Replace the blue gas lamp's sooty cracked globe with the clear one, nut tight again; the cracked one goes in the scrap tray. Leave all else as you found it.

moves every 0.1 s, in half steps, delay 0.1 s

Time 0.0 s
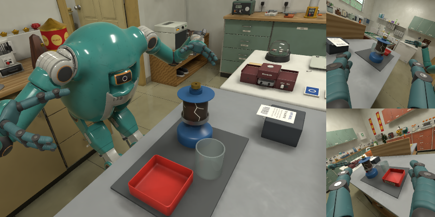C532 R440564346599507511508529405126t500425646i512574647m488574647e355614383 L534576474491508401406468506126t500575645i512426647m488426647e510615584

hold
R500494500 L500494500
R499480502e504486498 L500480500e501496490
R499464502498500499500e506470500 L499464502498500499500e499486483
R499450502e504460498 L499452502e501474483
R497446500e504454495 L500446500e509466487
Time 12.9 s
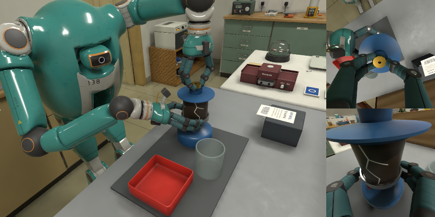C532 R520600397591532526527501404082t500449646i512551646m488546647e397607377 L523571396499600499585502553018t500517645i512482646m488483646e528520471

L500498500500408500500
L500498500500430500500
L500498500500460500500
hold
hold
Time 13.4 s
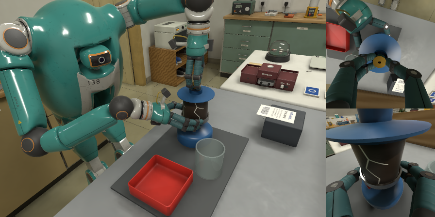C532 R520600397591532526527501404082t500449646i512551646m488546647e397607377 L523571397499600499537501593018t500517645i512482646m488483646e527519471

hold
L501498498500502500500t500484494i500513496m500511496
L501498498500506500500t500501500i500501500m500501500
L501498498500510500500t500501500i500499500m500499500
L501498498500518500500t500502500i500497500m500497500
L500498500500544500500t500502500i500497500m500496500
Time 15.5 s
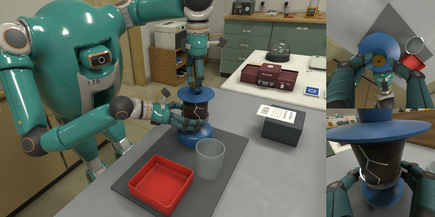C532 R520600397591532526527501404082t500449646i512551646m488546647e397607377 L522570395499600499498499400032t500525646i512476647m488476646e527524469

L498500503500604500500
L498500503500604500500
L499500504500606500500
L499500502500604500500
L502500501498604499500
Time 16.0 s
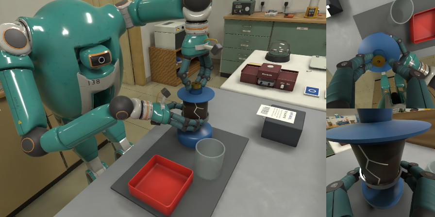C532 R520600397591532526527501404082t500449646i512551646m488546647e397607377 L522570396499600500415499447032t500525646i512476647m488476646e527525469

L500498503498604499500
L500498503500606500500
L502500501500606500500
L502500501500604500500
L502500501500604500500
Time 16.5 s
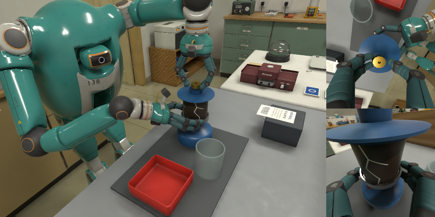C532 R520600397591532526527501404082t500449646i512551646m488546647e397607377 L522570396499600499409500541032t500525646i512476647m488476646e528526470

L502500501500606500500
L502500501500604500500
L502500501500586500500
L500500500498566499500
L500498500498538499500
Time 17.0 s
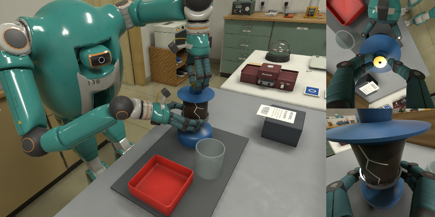C532 R520600397591532526527501404082t500449646i512551646m488546647e397607377 L522570396499600499474500597032t500525646i512476647m488476646e528527470

L500498500500514500500
hold
L500500500
Lt500495500i500505500m500503501
L500500500500502500500t500494500i500506500m500504501
L502502501
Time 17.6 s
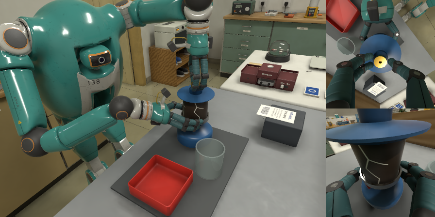C532 R520600397591532526527501404082t500449646i512551646m488546647e397607377 L522570396499600499486501599031t500524646i512476647m488477646e528527470

L500502500501502498500i500506500m500506500
Lt500500499i500506500m500506500
L500500500t500498499i500501499m500502499
L499500502500496500500t500491497i500504498m500505498
L499500502500478500500t500484494i500508496m500509496
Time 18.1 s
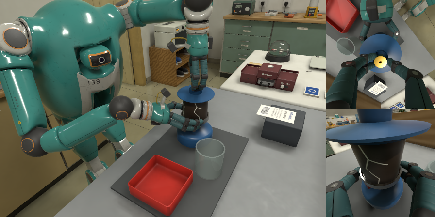C532 R520600397591532526527501404082t500449646i512551646m488546646e397607377 L522570396500600500487500599023t500522646i512483647m488481647e528527469

L500500500500454500500t500482493i500512495m500512495
L500500500499424502500
L498498499500402500500i500511496m500512496
L498498499500394500500
L498498499500392500500
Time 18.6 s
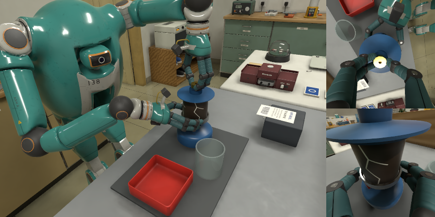C532 R520600397591532526527501404082t500449646i512551646m488546646e397607377 L522571396499600500438500579019t500519645i512483646m488482646e528527469

L500498500500392500500
L498498499500390500500
L498498499500392500500e499488502
L500498500500392500500
L501498498498390499500
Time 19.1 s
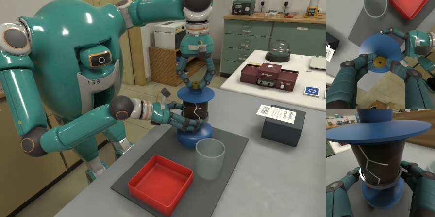C532 R520600397591532526527501404082t500449646i512550646m488546646e397607377 L522571396499600500401499489019t500519645i512483646m488482646e528525469

L501498498498390499500
L500498500500390500500
L500498500499390502500
L501498498499392502500
L500498500500392500500
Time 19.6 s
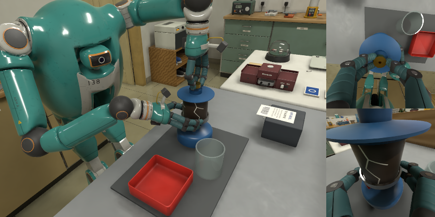C532 R520600397591532526527501404082t500449646i512550646m488546646e397607377 L522570396500600499458499409019t500519645i512483646m488482646e528524470

L500498500500392500500
L500498500500390500500
L500498500500390500500
L500498500500392500500
L500498500499392502500
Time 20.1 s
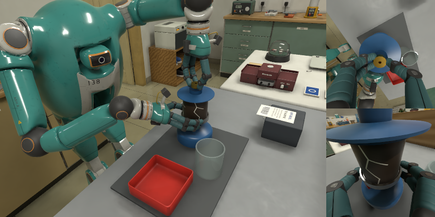C532 R520600397591532526527501404082t500449646i512550646m488546646e397607377 L523570396500600500556500417019t500519645i512483646m488482647e527523470

L500498500499392502500
L500498500500392500500
L500498500500390500500
L500498500500392500500
L500498500500392500500e498486503
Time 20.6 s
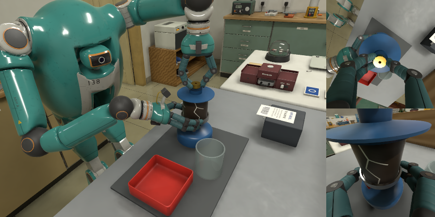C532 R520600397591532526527501404082t500449646i512551646m488546646e397607377 L523570396500600499600500494019t500518645i512483646m488482647e528522470

L500498500500390500500
L499498502500394500500
L500498500500410500500
L500498500500430500500
L500498500500460500500
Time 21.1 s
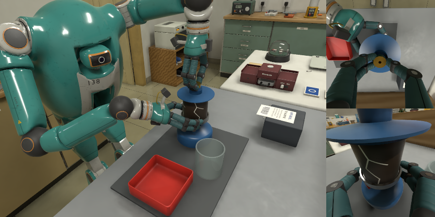C532 R520600397591532526527501404082t500449646i512551646m488546646e397607377 L523570396500600500554500584019t500519645i512483646m488482646e527519471

hold
hold
L500498500498502499500t500488496i500509497m500509497
L500498500498504499500t500496499i500503499m500503499
L500498500500508500500t500501500i500499500m500499500
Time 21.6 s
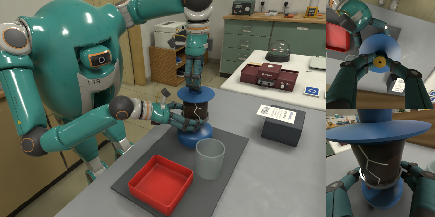C532 R520600397591532526527501404082t500449646i512551646m488546646e397607377 L523570396500600500539501592019t500519645i512483646m488482647e527519471

L501498498500518500500t500502500i500498500m500498500
L501498498500544500500t500503500i500497500m500497500
L500500500500572500500t500503500i500496500m500496500
L500500500500592500500t500503499
L500500500500600500500
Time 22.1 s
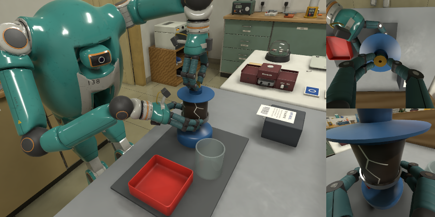C532 R520600397591532526527501404082t500449646i512550646m488546646e397607377 L523570396500600499566501575027t500523646i512480646m488479647e527519471

L500500500500604500500t500501500i500498500
L498500499501606498500i500498500m500499500
L498500499501608498500
L498500499500606500500
L498500499500604500500t500501500
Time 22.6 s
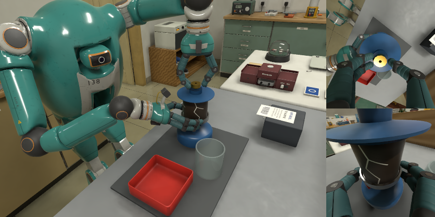C532 R520600397591532526527501404082t500449646i512550646m488546646e397607377 L523570396500600499599500487032t500525645i512476647m488476647e527521470

L498500499498606499500
L498500499498606499500
L499500502500606500500
L497498500501606498500
L497498500500606497500
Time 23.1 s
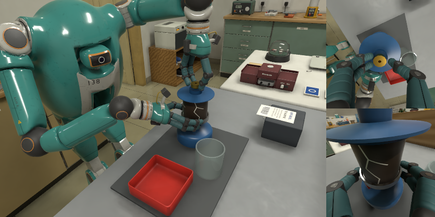C532 R520600397591532526527501404082t500449646i512550646m488546646e397607377 L522570396499600499543499410033t500526645i512476647m488476647e527523470

L497500500498606499500
L499500502500606500500
L499500502500606500500
L499500502500608500500
L499500502501606498500
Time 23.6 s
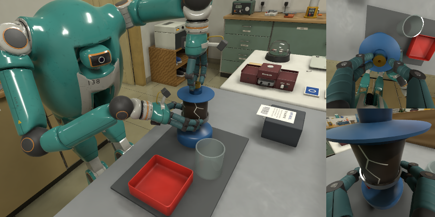C532 R520600397591532526527501404082t500449646i512550646m488546646e397607377 L522570396499600499448499415033t500526645i512476647m488476647e528524470

L499498502500606497500
L502498501498606499500
L502500501500606500500
L500500503500606500500
L499500502500606500500
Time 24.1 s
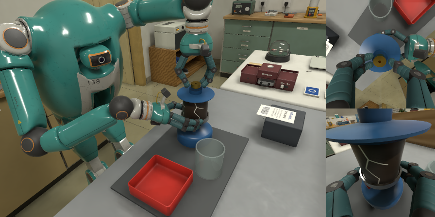C532 R520600397591532526527501404082t500449646i512550646m488546646e397607377 L522570396500600499401499488033t500526645i512476647m488476647e528525470

L502500501498606499500
L502500501498606499500
L502500501501606498500
L500500500501604498500
L500498500498588499500
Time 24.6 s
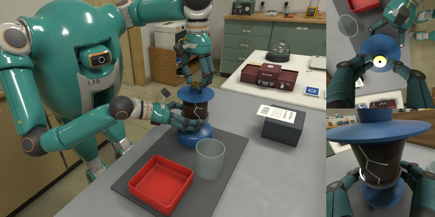C532 R520600397591532526527501404082t500449646i512550646m488546646e397607377 L522570397499600499444501583033t500526645i512476647m488476647e528526470

L502498501498568499500
L502500501500538500500
L500500500500512500500
hold
hold
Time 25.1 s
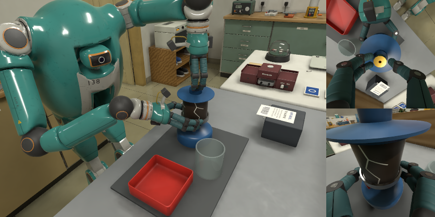C532 R520600397591532526527501404082t500449646i512550646m488546646e397607377 L522570397499600498492502600033t500526645i512476647m488476647e528527470

Lt500496500i500504500m500505500
L500502500503502500500t500495500i500505500m500506500
L498504499t500495500i500505500
Lt500495500i500505500m500506500
Lt500501500i500505500m500506500
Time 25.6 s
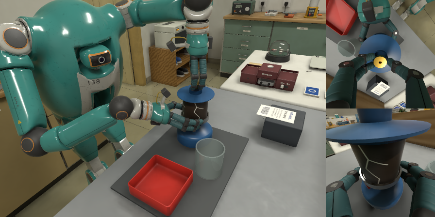C532 R520600397591532526527501404082t500449646i512550646m488546646e397607377 L522570396499600499493501600024t500522646i512481647m488481647e528527470

Li500505500m500501500
L500500500500496500500t500495498i500502499m500504498
L499500502500478500500t500487496i500505498m500507497
L499500502500454500500t500482494i500509496m500512496
L500500500500424500500t500482494i500511496m500514495
L500500500500402500500t500486495i500509497m500512496
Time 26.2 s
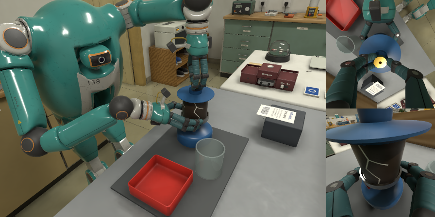C532 R520600397591532526527501404082t500448646i512550646m488545646e397607377 L522570396499600499476500597021t500520645i512483646m488482647e528527470

L500500500500392500500t500489496i500507497m500511496
L500500500500390500500
L500500500500390500500
L498500499500390500500
L498500499500390500500
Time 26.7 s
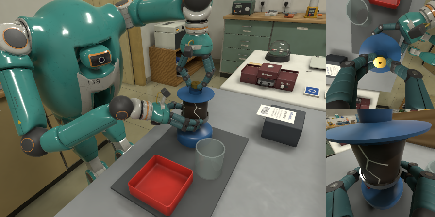C532 R520600397591532526528501404082t500448646i512550646m488545646e397607377 L522570396500600499406500534020t500520645i512483646m488482647e528526469

L498498499499390502500
L498498499499390502500e500490503
L500500500500390500500m500512496
L500498500500390500500t500487495i500509497m500513495
L498498499500390500500t500485495i500511497m500515495
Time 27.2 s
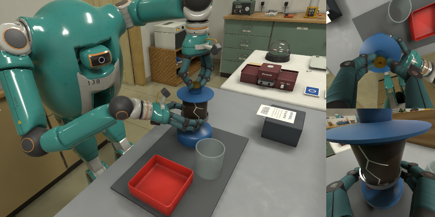C532 R520600397591532526528501404082t500448646i512550646m488545646e397607376 L522570396499600500416499445021t500520645i512483646m488481647e528524469

L500500500500390500500t500484494i500511496
L498498499500390500500t500485494
L500498500500390500500
L500500500500390500500
L498498499500392500500
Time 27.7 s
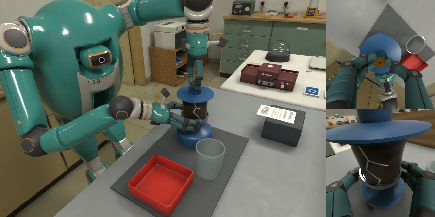C532 R520600397591532526527501404082t500448646i512550646m488545646e397607376 L523570396500600500515500401020t500519645i512483646m488482647e527523469

L498498499500390500500t500486495i500509497m500514495
L500498500498390499500t500485494i500511496m500515494
L500498500498390499500
L500498500500390500500
L501498498500390500500
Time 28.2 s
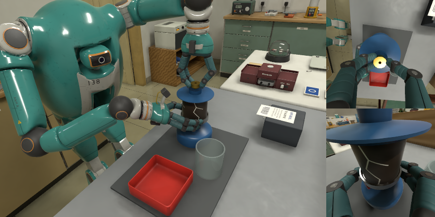C532 R520600397591532526527501404082t500448646i512550646m488545646e397607376 L523570396500600500592500461020t500519645i512483646m488482647e527522470

L501498498498390499500
L500498500498388499500e499486504
L500498500500390500500
L501498498500392500500
L501498498498408499500
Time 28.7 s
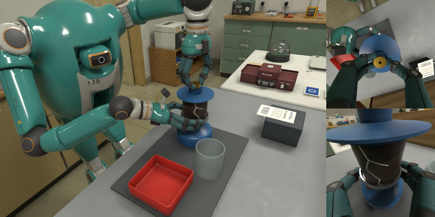C532 R520600397591532526527501404082t500448646i512550646m488545646e397607376 L522570397499600500581500559020t500519645i512483646m488482647e527520470

L503498500498428499500
L503498500500460500500
L503498500500486500500
hold
hold
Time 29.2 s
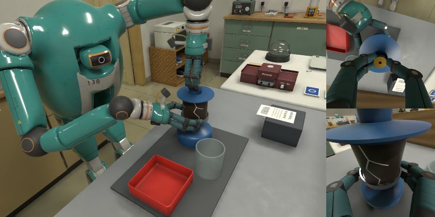C532 R520600397591532526527501404082t500448646i512550646m488545646e397607377 L522570397499600500539500592020t500520645i512484646m488482647e527519470

L503498500498502499500t500488496i500508498m500511497
L503498500498506499500t500496499i500503499m500504499
L503498500500510500500t500501500i500499500m500499500
L503500500500518500500t500502500i500498500m500498500
L503500500500544500500t500503500i500497500m500497500
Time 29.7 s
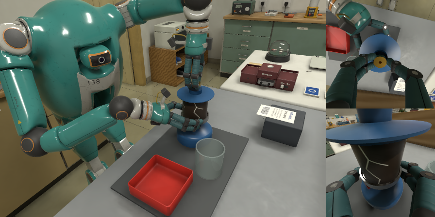C532 R520600397591532526527501404082t500448646i512550646m488545646e397607376 L522570397500600500544500590023t500521646i512482647m488481647e527519471

L503500500500572500500t500504500i500496500m500496500
L501500498500592500500
L500500500500600500500t500501499i500498499
L502500501500606500500i500498500m500498500
L500500500500608500500
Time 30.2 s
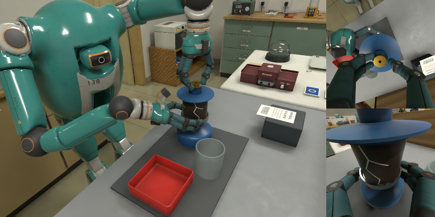C532 R520600397591532526527501404082t500448646i512550646m488545646e397607377 L523570396499600500594501535031t500525645i512478646m488477647e527520470

L500500500500606500500
L500500500500606500500t500501500i500499500
L501500498500608500500t500501501
L501500498498608499500i500499500
L498498499498606499500
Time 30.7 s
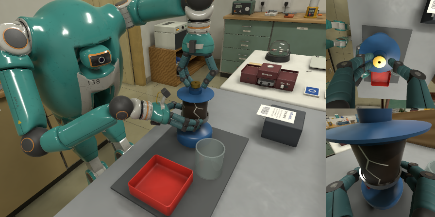C532 R520600397591532526527501404082t500448646i512550646m488545646e397607377 L523570396499600500585501448032t500525645i512476647m488476647e527522470

L498498499500606500500
L498500499500606500500
L500500500498608499500
L500500500498608499500
L499500502501606498500
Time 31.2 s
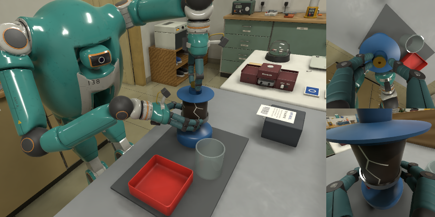C532 R520600397591532526527501404082t500448646i512550646m488545646e397607377 L523570396499600499492499400033t500526646i512476647m488476647e528524470

L497500500501606498500
L497498500500606500500
L499500502500606500500
L500500500498606499500
L500500500498608499500
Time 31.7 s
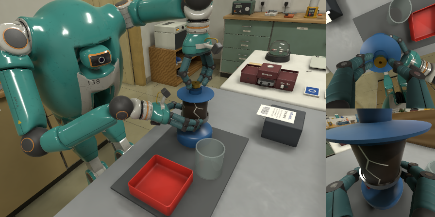C532 R520600397591532526527501404082t500448646i512550646m488545646e397607377 L522570396499600499412499452033t500526646i512476647m488476647e528525469

L499498502500608500500
L499498502500606500500
L499500502500606500500
L500500503500606497500
L502500501500606497500
